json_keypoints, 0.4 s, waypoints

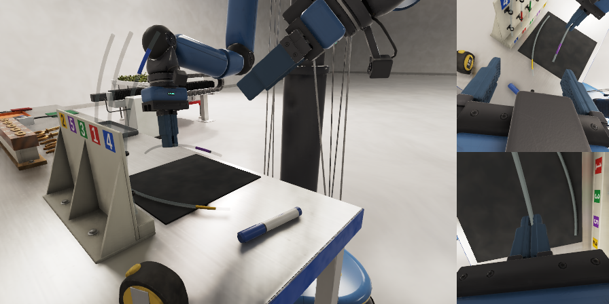R 454 -369 946, 23 9 -97, 79 -59 13, 5. L 629 -159 1094, -16 -75 -64, -98 21 0, 94. Base. Camera 1044 -149 1133, -93 -13 -33, -13 99 -3
{"right": {"points": [425.9, -379.7, 1062.0, 443.7, -361.9, 944.0, 463.3, -376.5, 947.3]}, "left": {"points": [648.4, -69.2, 1170.6, 572.9, -146.9, 1093.7, 684.3, -171.2, 1093.4]}, "base": [0.0, 0.0, 0.000]}

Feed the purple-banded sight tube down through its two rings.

{"right": {"points": [391.2, -413.5, 1125.9, 457.3, -385.2, 1029.3, 469.2, -400.1, 1035.2]}, "left": {"points": [647.8, -69.5, 1170.9, 572.5, -147.2, 1093.8, 683.9, -171.4, 1093.6]}}
